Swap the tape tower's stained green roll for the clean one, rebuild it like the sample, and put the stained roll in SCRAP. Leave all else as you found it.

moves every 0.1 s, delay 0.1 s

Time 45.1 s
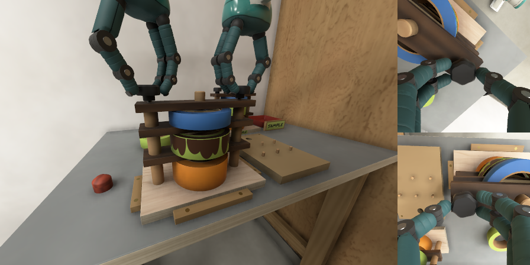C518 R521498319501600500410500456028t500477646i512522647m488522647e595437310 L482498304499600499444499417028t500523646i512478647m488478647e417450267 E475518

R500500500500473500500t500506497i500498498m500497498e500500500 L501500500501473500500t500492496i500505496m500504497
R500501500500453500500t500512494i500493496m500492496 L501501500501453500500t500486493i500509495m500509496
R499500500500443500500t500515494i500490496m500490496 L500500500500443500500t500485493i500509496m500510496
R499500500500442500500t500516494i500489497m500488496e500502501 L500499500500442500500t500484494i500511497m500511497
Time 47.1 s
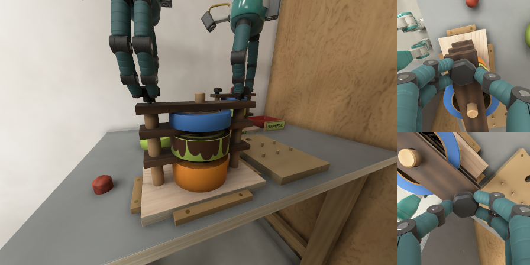C518 R521499318500600499531500595025t500479645i512520646m488521646e595445313 L482499304499600499479501598025t500521645i512479647m488479647e421431262 E475518

R501499500500441500500e501502501 L500499499501441500500
R501499500500442500500 L500498499500442500500e508484494
R501499500500442500500 L500498500500443500500
R501499501500446500500 L500499500500446500500
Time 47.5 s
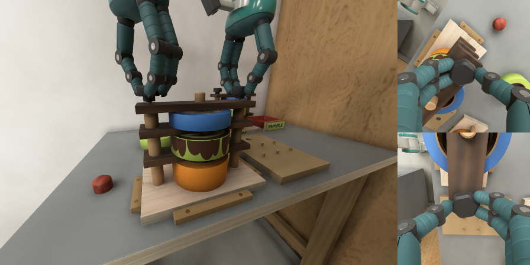C518 R521498318500600500447500585025t500479645i512520646m488521646e595446313 L481498304500600499411500546025t500521645i512479647m488479647e423424259 E475518

R501500500500466499500 L500499500500466500500
R500500500500488499500 L500499500500488500500
hold
hold
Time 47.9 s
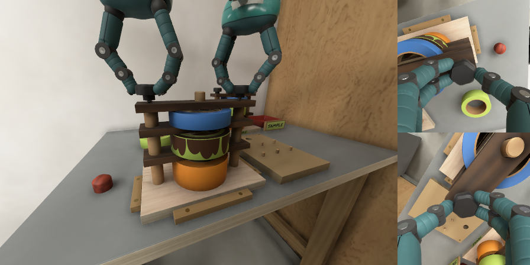C518 R521498318501600500412501547025t500479645i512521646m488521647e595448314 L481498304500600499400500495025t500521645i512479647m488479647e425420258 E475518

hold
hold
L500498500
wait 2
Rt500507498i500494498m500494498 Lt500493498i500506498m500506498
R500499500500502500500t500501500i500499500m500499500e501497499 L500498500500502500500t500499500i500501500m500501500
R500500500500506500500t500499500i500502500m500501500e501497499 L500498500500506500500t500501500i500498500m500498500
R500500500500512500500t500498500i500503500m500503500 L500498500500512500500t500502500i500497500m500497500
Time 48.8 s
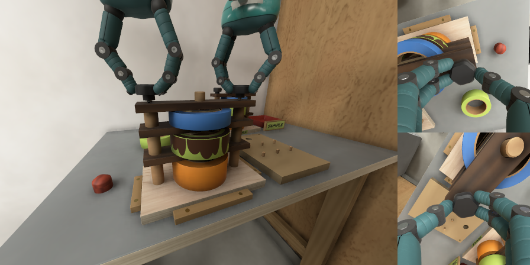C518 R521498318501600500413501549027t500478646i512521647m488522647e595447313 L481498304500600499400500498027t500522646i512478647m488478647e425421258 E475518

R500500500500530500500t500497500i500504500m500504500 L500500500500530500500t500503500i500496500m500496500
R500500499500548500500t500495500i500505500m500505500e501495499 L500500500500548500500t500505500i500495500m500495500
R499500499500556500500 L500501500499556500500m500497500
R499500500500557500500m500502500 L500500501500557500500
